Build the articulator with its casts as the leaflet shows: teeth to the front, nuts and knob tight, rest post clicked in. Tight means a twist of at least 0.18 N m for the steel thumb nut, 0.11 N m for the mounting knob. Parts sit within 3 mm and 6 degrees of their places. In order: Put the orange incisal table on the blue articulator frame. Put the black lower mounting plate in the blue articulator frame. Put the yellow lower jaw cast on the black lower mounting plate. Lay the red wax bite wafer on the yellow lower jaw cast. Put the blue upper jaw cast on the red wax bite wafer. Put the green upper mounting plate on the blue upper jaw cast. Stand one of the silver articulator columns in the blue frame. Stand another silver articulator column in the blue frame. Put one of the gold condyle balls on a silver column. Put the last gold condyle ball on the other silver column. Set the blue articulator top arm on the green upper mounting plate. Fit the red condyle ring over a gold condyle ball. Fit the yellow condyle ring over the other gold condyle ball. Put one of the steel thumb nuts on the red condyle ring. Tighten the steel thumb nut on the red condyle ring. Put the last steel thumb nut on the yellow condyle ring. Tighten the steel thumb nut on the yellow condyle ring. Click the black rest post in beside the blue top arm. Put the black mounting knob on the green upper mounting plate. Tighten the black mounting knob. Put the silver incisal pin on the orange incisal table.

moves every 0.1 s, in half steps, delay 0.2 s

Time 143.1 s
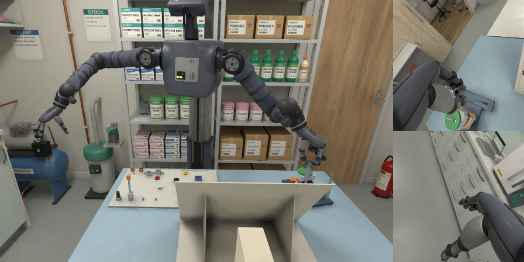C522 R327607504500600500430500428096t515488623i521606624m504606625r487607622l472604602e356530597 L601604438503600499414503551009t514465624i524444626m506439625r490457556l478458551e596584525

L500522500
L498540501
L498562501
L502564499t500490497i500500499m500508496
L502562499t500491498e490510515
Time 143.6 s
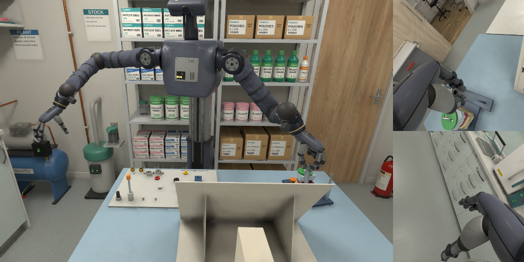C522 R327607504500600500430500428096t515488623i521606624m504606625r487607622l472604602e356530597 L601608438503600499414503551008t514465624i523446625m506439625r490457556l478458551e595585527

L500556500t500492498m500507497e492508514
L498548501t500491497e490508511
L498542501e491508508
L500538500
L502530499t499492498i500501500
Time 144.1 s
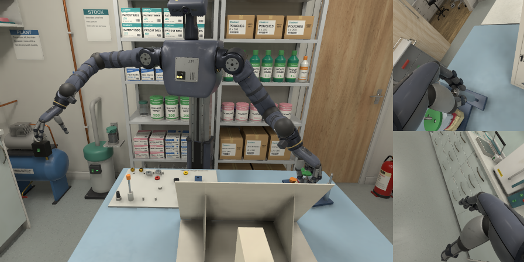C522 R327607504500600500430500428096t515488623i521606624m504606625r487607622l472604602e356530597 L601625437503600499414503551009t515466624i524445624m506439625r490457556l478458551e592588530

L501524502
L500516500
L501512502
L500506500
hold
